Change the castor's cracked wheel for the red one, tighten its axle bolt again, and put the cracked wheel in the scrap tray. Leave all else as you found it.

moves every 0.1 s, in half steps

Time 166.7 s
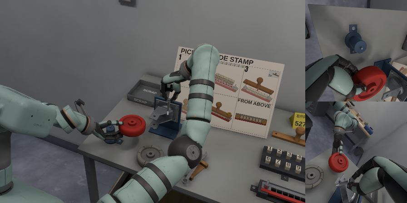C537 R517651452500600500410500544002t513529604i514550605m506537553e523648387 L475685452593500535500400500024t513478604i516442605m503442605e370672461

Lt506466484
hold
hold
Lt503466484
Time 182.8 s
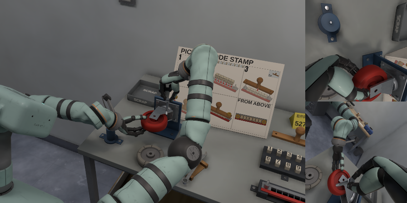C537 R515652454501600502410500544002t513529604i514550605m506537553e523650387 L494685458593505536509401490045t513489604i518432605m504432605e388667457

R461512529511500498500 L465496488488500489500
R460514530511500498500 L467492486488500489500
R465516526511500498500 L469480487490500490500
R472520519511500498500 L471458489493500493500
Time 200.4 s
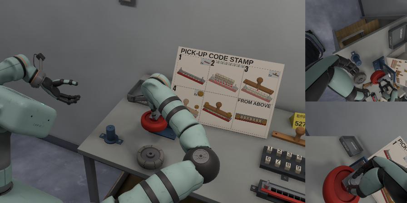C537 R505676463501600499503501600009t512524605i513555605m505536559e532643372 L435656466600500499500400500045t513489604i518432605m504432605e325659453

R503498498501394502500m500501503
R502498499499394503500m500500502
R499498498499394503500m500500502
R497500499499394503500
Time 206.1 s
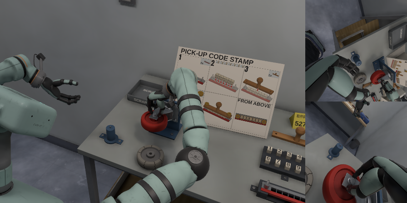C537 R506676463500600501413500549009t512524604i513555605m505536561e527654384 L435656467600500500500400500045t513489604i518432605m504432605e325659453

R496498498500438500500
hold
hold
hold
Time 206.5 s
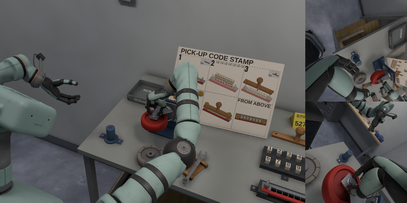C537 R505676463500600501403500524009t512524604i513555605m506536562e521655391 L435656467600500499500400500045t513489604i518432605m504432605e325659453

Rt501501500i500498500
Rt500504500i500496500
Ri500496500
Ri500496500
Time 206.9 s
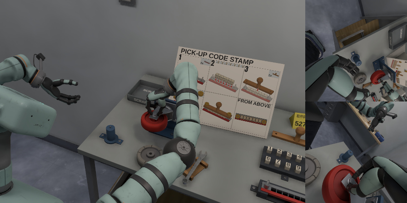C537 R505677463500600501403500524005t513527604i513552605m506536562e520654391 L435656467600500499500400500045t513489604i518432605m504432605e325659453

Rt500503500i500496500
Ri500501500
Rt500501500i500497499
Rt501505499i501493498m500501498
Rt501508497i502489496m500500497
Rt501509497
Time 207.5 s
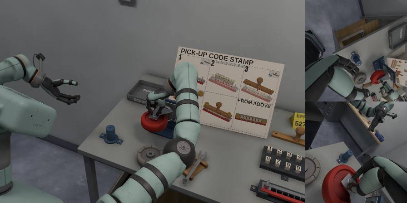C537 R505676463500600501403500524002t513529604i513550605m506537560e520654391 L435656467600500499500400500045t513489604i518432605m504432605e325659453

R499498496500506500500t501509497i502489497m500500497
R499498496497544499500e524524474
R501498497499586498500m500500497
R502498496502604499500t502510497
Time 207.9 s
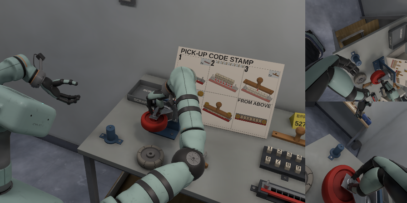C537 R505677463501600499422502563002t512528604i514549605m506537557e526657385 L435656467600500499500400500045t513489604i518432605m504432605e325659453

R501498494503606501500
R501498497501606502500t503510497m500500497
R501498497501606502500
R498498497503606501500
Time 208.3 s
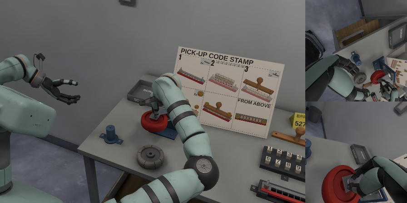C537 R505677463500600499491501600002t512529604i514549606m506537554e533653374 L435656467600500499500400500045t513489604i518432605m504432605e325659453

R498498497503606501500
R498498497500606500500i501490496m500501499
R498498497500606500500
R499498498500606500500
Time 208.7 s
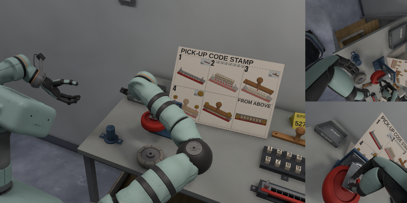C537 R505677463499600500566501575002t512529604i513549605m506538553e528642378 L435656467600500499500400500045t513489604i518432605m504432605e325659453

R499498498499608498500
R498498497498608497500
R499498498499606498500
R499500498499606498500e393450560
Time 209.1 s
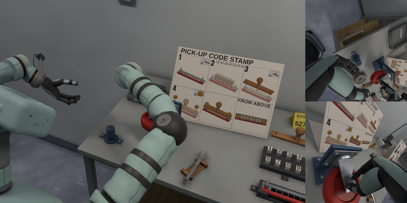C537 R505677463498600500600502505002t512528604i513549605m506538553e512631390 L435656467600500499500400500045t513489604i518432605m504432605e325659453

R498498497498600497500
R499496498501562497500e425486539
R499496498502522499500
hold
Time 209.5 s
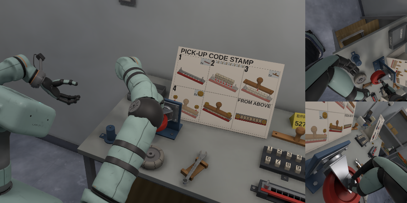C537 R505677463499600500594501467002t512529604i513550605m506538553e497625397 L435656467600500499500400500045t513489604i518432605m504432605e325659453

hold
R499498498500496500500t503507498i501493498
R499498498500486500500t501502499i500497499
R501498497500452500500t500499500i500501500
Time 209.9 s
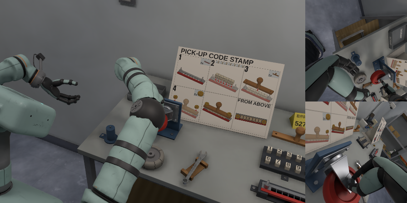C537 R505677463500600500597500477003t512529604i513551605m506538553e498625396 L435656467600500499500400500045t513489604i518432605m504432605e325659453

R501498497500414500500t500498500
R501498497500396500500t500498500i500501500
R501498497501392502500t500497500i500501500
R501498497501392502500i500501499
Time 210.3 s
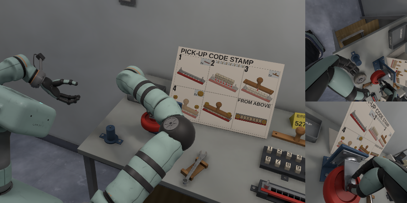C537 R505677463500600499585500552007t512526604i513553605m506538553e516630385 L435656467600500499500400500045t513489604i518432605m504432605e325659453

R502496496501394502500
R502496496501394502500i500501500m500500501
R501498497501394502500i500502500m500499504
R501500497499392503500t501499500
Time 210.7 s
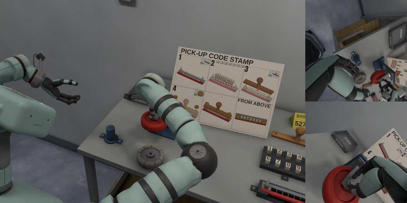C537 R505676463501600499520501598008t512525604i513555605m506537555e530641374 L435656466600500499500400500045t513489604i518432605m504432605e325659453

R501500497499392503500i500501500m500500506
R502498499499394503500t501499501m500500505
R502498499499394503500
R499500498499392503500
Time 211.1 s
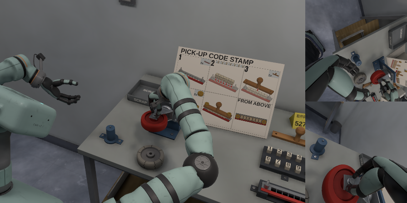C537 R506676463501600500443501582010t513524605i513555605m506536561e532651374 L435656466600500500500400500045t513489604i518432605m504432605e325659453

R499500498499392503500m499500502
R497498499499392503500
R496496498498400501500e416504598
R495498496500436500500
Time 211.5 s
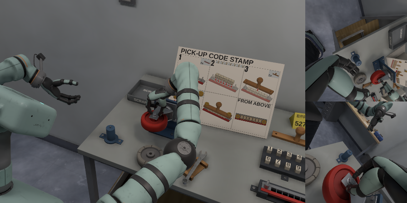C537 R506676463499600501402499520010t513524605i513555605m505536562e521654391 L435656467600500500500400500045t513489604i518432605m504432605e325659453

hold
hold
R498498494499500498500
R498498497
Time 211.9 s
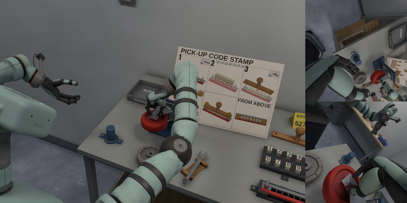C537 R505677463500600500401500516010t513524605i513555605m505536562e518654393 L435656466600500499500400500045t513489604i518432605m504432605e325659453

hold
Rt500506500i500496501
hold
Rt500506500i500495500
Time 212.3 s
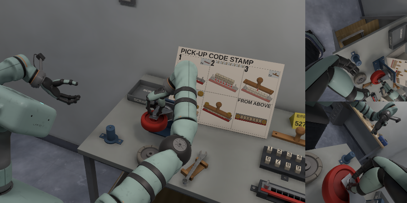C537 R505677463500600500401500516005t513527605i513553606m505536562e518654394 L435656467600500499500400500045t513489604i518432605m504432605e325659453

Rt500503499i500496499
Rt501507497i501493497m500500498
Rm500500497
R499498496500524500500t500509497i501492497e514522488
R499498496500568500500t500510497i501491498m500500497
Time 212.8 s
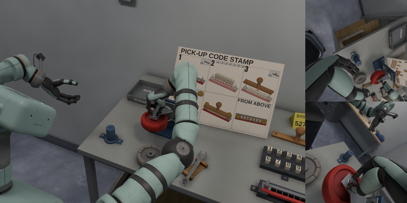C537 R505677463500600500405501531002t512528604i513550605m505537560e520656392 L435656467600500499500400500045t513489604i518432605m504432605e325659453

R501496494500598500500t501512497
R501496494500608500500i502491497m500500497
R501498497501610502500
R499498498503608501500
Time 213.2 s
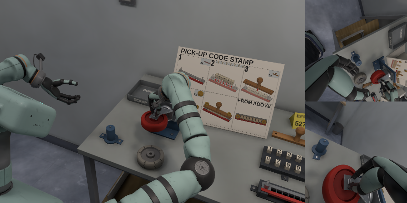C537 R505677463500600499457501590001t511530604i514550605m505537557e532658377 L435656466600500499500400500045t513489604i518432605m504432605e325659453

R499498498502608499500t504511496i501489496m500500498
R499498498500608500500
R499498498501608502500i501490497m500500498
R499498498502610499500
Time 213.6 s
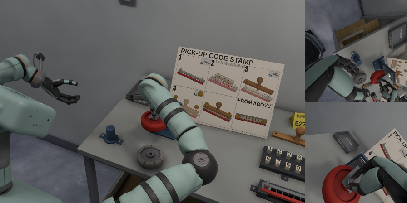C537 R505677463499600499537501593001t512529604i514550605m505537555e532648375 L435656466600500499500400500045t513489604i518432605m504432605e325659453

R499498498501610497500m500501498
R499498498499608498500
R499498498499608498500
R499498498499610498500
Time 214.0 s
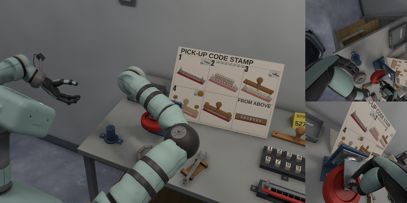C537 R505677463499600500593501536002t512529604i514550605m505538553e520637385 L435656466600500499500400500045t513489604i518432605m504432605e325659453

R499500498499610498500
R499502498498610497500t505511497e385452561
R499498498498584497500e394462547
R500498500501540497500
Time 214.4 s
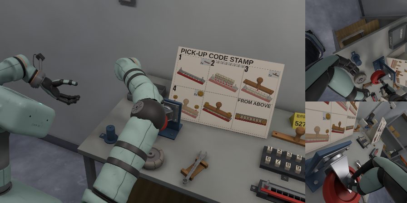C537 R505677463500600500595500469002t512530604i514550605m505538553e499626396 L435656467600500499500400500045t513489604i518432605m504432605e325660453

hold
R502498496500502500500
hold
hold
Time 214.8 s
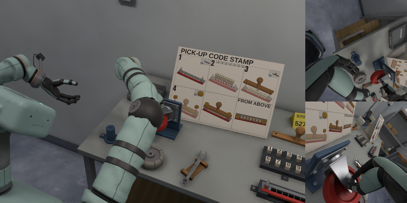C537 R505677463500600500594500467002t513529604i514550605m505538553e497625397 L435656467600500499500400500045t513489604i518432605m504432605e325660453

R502496499500496500500t502506498i500495498
R502496499500488500500t499500500i500499500
R501498497500452500500t500499500i500501500
R501498497500414500500t500498500i500501500
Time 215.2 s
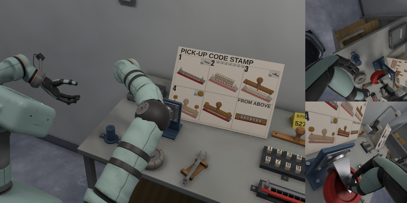C537 R505677463500600500600500492004t512528605i513552606m505538553e502625394 L435656467600499499499400500045t513489604i518432605m504432605e325659453

R502498496500396500500i500502500
R502498496501394502500t500497500i500502500
R501498497499394503500t500496500i500503500
R501496497500394500500i500503500
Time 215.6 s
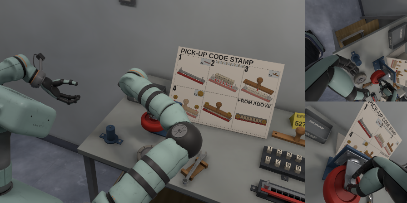C537 R505677463500600499575501567009t512524605i513555606m505538553e521633382 L435656467600500499500400500045t513489604i518432605m504432605e325659453

R501496497500394500500t500499500
R502498496501394502500t500499500m500500501
R503498498501392502500i500499500m500499504
R503496498501392502500m500498506
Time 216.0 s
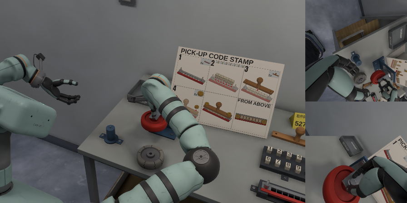C537 R505677463501600499503501600011t512523605i513556606m505537556e532644372 L435656466600500499500400500045t513489604i518432605m504432605e325659453

R502498499501394502500m500498504
R502498499499394503500m500499503
R502498499498394501500m500500502
R499498498501394502500t501500500m500500502
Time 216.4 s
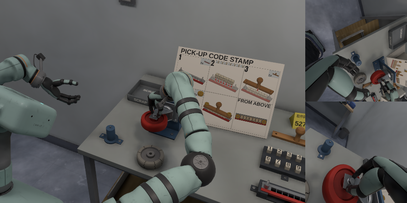C537 R506677463501600500430501572010t512523605i513555606m505535560e531653377 L435656467600500500500400500045t513489604i518432605m504432605e325659453

R496498498501394502500m500500502
R496498498500400500500e425506592
R496498498500438500500m500501501
R496500498499478498500m500501501
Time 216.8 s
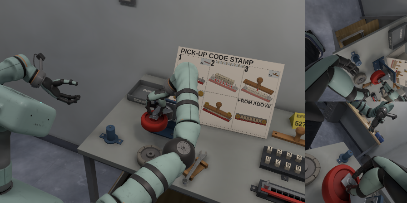C537 R505677463500600501402499522010t513523605i513555606m505536561e520655391 L435656467600500499500400500045t513489604i518432605m504432605e325659453

R499498496499496498500m500501501
hold
hold
hold
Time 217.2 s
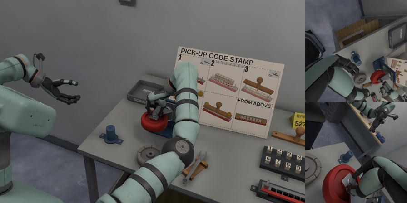C537 R505677463500600500402500522010t513523605i513555606m505536562e519655392 L435656466600500499500400500045t513489604i518432605m504432605e325659453

R498496497t500505500i500494500
hold
Rt500505500i500494500
Rt500502499i500496499
Rt500505498i501493497m500500499
